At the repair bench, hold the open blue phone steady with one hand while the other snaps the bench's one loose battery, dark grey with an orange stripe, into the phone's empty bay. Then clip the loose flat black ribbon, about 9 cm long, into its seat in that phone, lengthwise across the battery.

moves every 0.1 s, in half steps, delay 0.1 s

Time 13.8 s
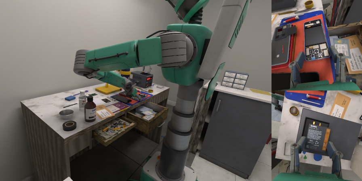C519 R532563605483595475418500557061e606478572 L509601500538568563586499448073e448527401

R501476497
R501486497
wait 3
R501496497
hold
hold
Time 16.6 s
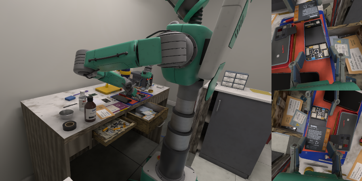C519 R523589522485595474415501553061e572466555 L509601500538568563586499448073e449527401

R492546467
R498530487
R501514497
hold
hold
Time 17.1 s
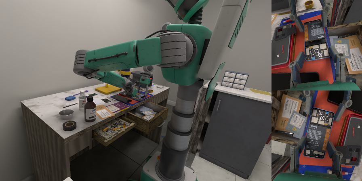C519 R521597518484595474414500552061e563469551 L509601500538568563586499448073e449527401

hold
R501502497503500498500
R499510496508500494500
R497512495511500495500
R497510495509500496510
R501504497505500497506
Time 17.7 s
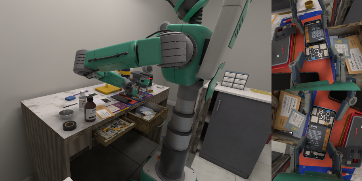C519 R521599518487597478414500552061e557468545 L509601500538568563586499448073e449527401

R502500499
hold
hold
hold
hold
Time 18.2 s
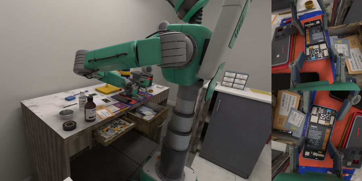C519 R521600518489597480414501552067e554468543 L509601500538568563586499448073e449527401

hold
R501488497e508500509
R501480497498500501490e516496513
R499484491493500505476e524506527
R496492483488500508460e530522540
R495498482487500509460e529530543
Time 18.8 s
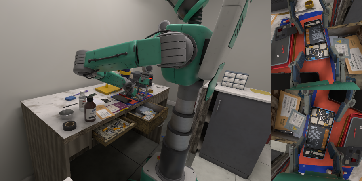C519 R521598517487597478414500552068e557467545 L509601500538568563586499448073e449527401

R495500486488500508460e526532538
R499504491493500505470e515526526
R499508496e504520512
R501510497e496518505
R501510497e495516503
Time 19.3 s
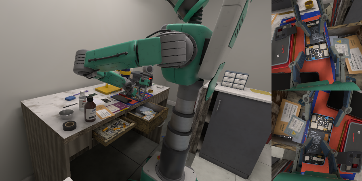C519 R519599515482594471414500552025e561473551 L509601500538568563586499448073e449527401

Re502510506
R497500499
R496500501
R496498501
R498490501
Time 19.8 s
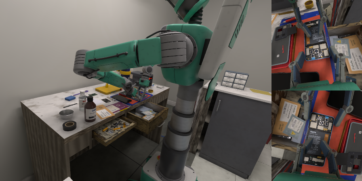C519 R519600515483594471414500552025e562474552 L509601500538568563586499448073e449527401

R501480502498500501526
R513470505495502503500
R525470512493502505540
R529478514493502505500
R524484510493502505500
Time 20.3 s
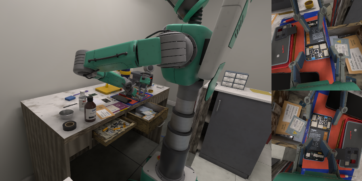C519 R522595517480593468415500553040e572472558 L509601500538568563586499448073e449527401

R512490504
hold
hold
hold
hold
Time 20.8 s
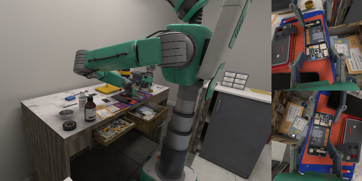C519 R524593518478591466415500553065e575472560 L509601500538568563586499448073e448527401

hold
R500498500
hold
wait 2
L503500498498500501511
hold
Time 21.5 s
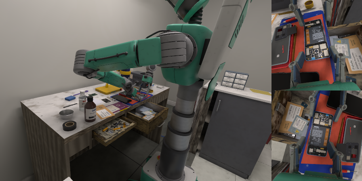C519 R524594519478591466415500553065e576473561 L509601500538568562586499448073e449527401

hold
hold
hold
R502498496
R504494499 L498492494
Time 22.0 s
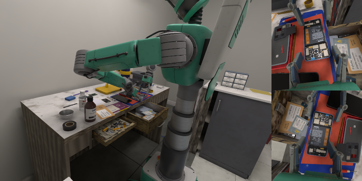C519 R524594519478591466415500553065e576473561 L510602500538569562586499448084e449527401

R509488503498502501500 L494484487
R521480512497504502500 L486472473500500500497
R532468522495506503500 L479460456498500501500
R539460529495506503503 L468452439493500505486
R543456531493506505500e609506534 L462450424487498509500
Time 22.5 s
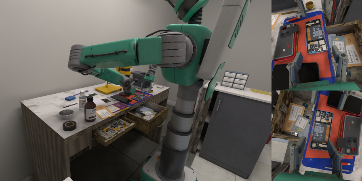C519 R530588524475590464418500557065e590471566 L504594491537570561586500448083e444518394

R544456533493506505504e616512532 L455452417481498511476
R544456533493508505500e615514523 L452456416478498510500e485404454
R543456531493508505500e611514513 L440456427481498511491
R542458529495506503500e607518507 L425462437481498511500
R536466524495504503500e586518501 L411466459482500510494
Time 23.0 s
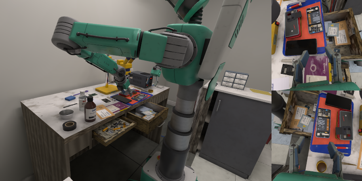C519 R541577532469586460421500562069e615472570 L491584473528582550587500451050e440500382

R523476516497504502500e557514497 L402474485486500507500e499462474
R513486508e528508498 L396484504489500505497
Re507504500 L394490512491500504500
L396490518491502504497
L397488520493502505500
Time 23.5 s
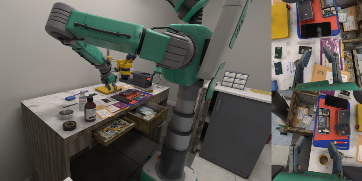C519 R546573535467585459423500563069e630475570 L461579472524589540587499450038e440492375

L398490522493500505496
R501496497 L399490519493500505500
L399494516495502506497
L398500507495502506500
L401514490495502503500
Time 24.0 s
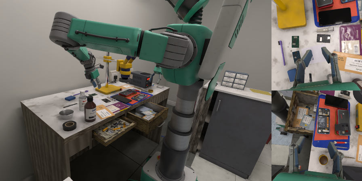C519 R546573535467585460423500563069e630475570 L436577477521591535586499449031e440496379

L411528469498506504500
L423544448498508504500
L436552435499508503500
L449556433499508503497
L459556441501508502500
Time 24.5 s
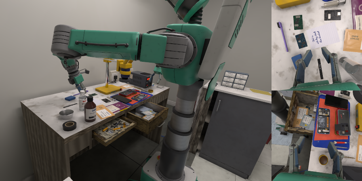C519 R546573535467585459423500563069e630475570 L415588467522593531583499444031e440506379

L472548456500506500500
L487538477
L498522494
hold
hold
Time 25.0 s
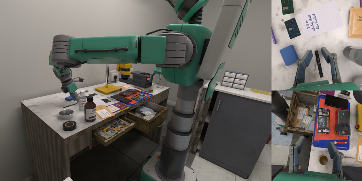C519 R545573535467585459423500563069e630475570 L410599459523593530581499441028e440514377

L501496497
hold
L501496497500500500472
hold
L502496499
hold
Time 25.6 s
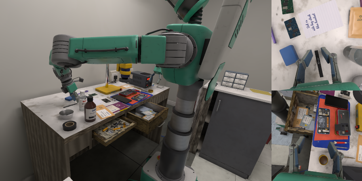C519 R546573535467585459423500563069e630475570 L410599459523593530581499441025e440514377

hold
hold
L501500497
L498506497501498502500
L496512498
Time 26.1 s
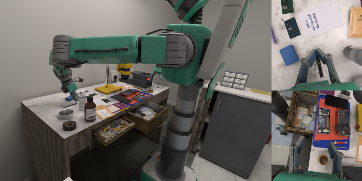C519 R546573535467585459423500563069e630475570 L410599459523593530581499441000e440514377

L496514498
L499512498
L501508497
L501504497
hold
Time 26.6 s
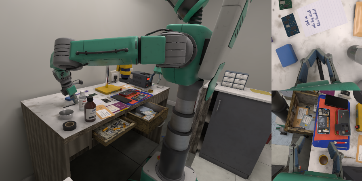C519 R546573535467585459423500563069e630475570 L409603459522593531581500442000e441517378

hold
L494500487500498500500
L486500476
L476500461
L470500453
L466500448
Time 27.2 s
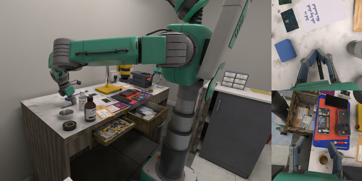C519 R546573535467585459423500563069e630475570 L405603454522593531582500442000e440517375

L465500446
L466500448
L466500448
L468500449
L468500449
